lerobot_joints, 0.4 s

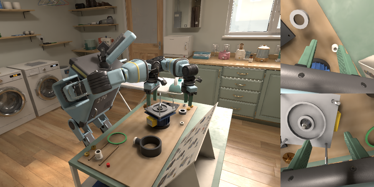R joints 143 15 -96 88 112 -92 -109, 497 -28 188, 0 -2 -100, 1 -100 2, 67. L joints 135 12 -104 48 108 -92 80, 663 142 138, 0 1 -100, 72 -70 -1, 42. Torso joints 361. Base. Camera 931 -845 633, -49 78 -39, 86 52 -5
{"right_j1.pos": 143.5, "right_j2.pos": 14.8, "right_j3.pos": -96.0, "right_j4.pos": 87.6, "right_j5.pos": 112.2, "right_j6.pos": -92.1, "right_j7.pos": -108.6, "right_grip.pos": 61, "left_j1.pos": 135.1, "left_j2.pos": 11.6, "left_j3.pos": -104.5, "left_j4.pos": 47.9, "left_j5.pos": 108.0, "left_j6.pos": -91.8, "left_j7.pos": 80.3, "left_grip.pos": 38, "t1.pos": 361.0, "forward.pos": 0.0, "left.pos": 0.0, "turn_left.pos": 0.0}

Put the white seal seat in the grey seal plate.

{"right_j1.pos": 147.8, "right_j2.pos": 30.5, "right_j3.pos": -102.3, "right_j4.pos": 111.0, "right_j5.pos": 113.2, "right_j6.pos": -86.3, "right_j7.pos": -68.1, "right_grip.pos": 77, "left_j1.pos": 133.0, "left_j2.pos": 4.2, "left_j3.pos": -103.6, "left_j4.pos": 42.8, "left_j5.pos": 107.5, "left_j6.pos": -91.3, "left_j7.pos": 82.8, "left_grip.pos": 38, "t1.pos": 360.3, "forward.pos": -0.1, "left.pos": -0.2, "turn_left.pos": 0.0}
